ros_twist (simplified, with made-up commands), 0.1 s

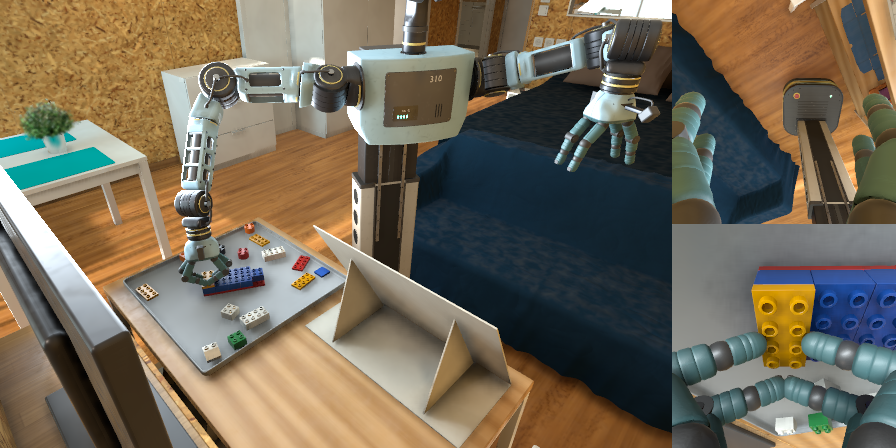R 251 -605 30, 26 -1 -97, -2 100 -1, 20, tips 19 -18 107, 19 18 107, -19 5 108, -19 -5 108. L 507 219 392, 0 0 -100, 0 -100 0, 112, tips 19 66 131, 19 -66 131, -19 -66 131, -19 66 131. Base. Camera 1164 -471 733, -83 19 -52, 23 97 -2

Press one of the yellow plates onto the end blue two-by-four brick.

right_twist: {linear: {x: 0.001, y: 0.000, z: 0.018}, angular: {x: 0.00, y: 0.00, z: 0.00}}
right_gripper: {position: 0.005}
right_thumb: {thumb_x: 0.000, thumb_y: -0.020, thumb_z: 0.010}
right_index: {index_x: 0.000, index_y: 0.030, index_z: 0.019}
right_middle: {middle_x: 0.000, middle_y: 0.018, middle_z: 0.019}
right_ring: {ring_x: 0.000, ring_y: -0.017, ring_z: 0.019}
left_twist: {linear: {x: 0.000, y: 0.000, z: 0.000}, angular: {x: 0.00, y: 0.00, z: 0.00}}
left_gripper: {position: 0.112}
left_thumb: {thumb_x: 0.000, thumb_y: 0.000, thumb_z: 0.000}
left_index: {index_x: 0.000, index_y: 0.000, index_z: 0.000}
left_middle: {middle_x: 0.000, middle_y: 0.000, middle_z: 0.000}
left_ring: {ring_x: 0.000, ring_y: 0.000, ring_z: 0.000}
cmd_vel: {linear: {x: 0.000, y: 0.000}, angular: {z: 0.00}}
